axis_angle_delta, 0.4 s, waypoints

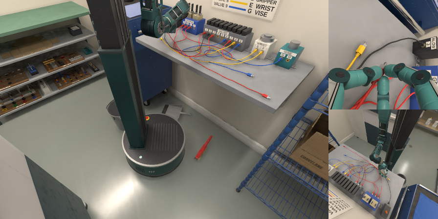R 118 356 960, -14 78 -61, 80 45 40, 5, tips 0 -10 148, 9 5 152, -10 6 150. Base. Camera 162 -794 1391, -5 69 -72, 100 4 -3

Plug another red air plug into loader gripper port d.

position: 6.0 3.5 1.2; rotation: 0.02 0.00 -1.00 24.9; gripper: 1.1; thumb: 0.0 2.0 -1.3; index: 0.0 0.0 0.1; middle: 2.9 -1.6 -2.5
base: 0.0 0.0 0.0
